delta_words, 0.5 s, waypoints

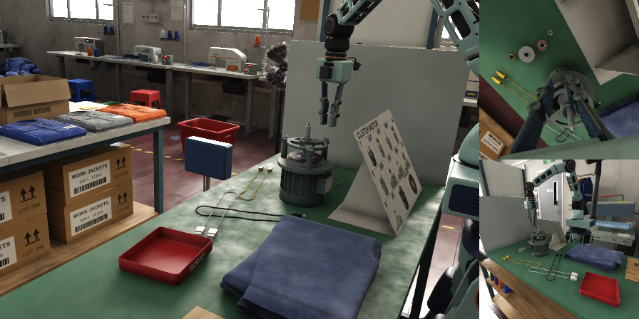R 294 272 1302, 0 100 0, 67 0 -75, 23. Base. Camera 520, 1 31 95, 100 -5 0

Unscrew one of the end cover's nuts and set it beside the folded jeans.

R left 8 down 19 near 30 cw 13 B500500500
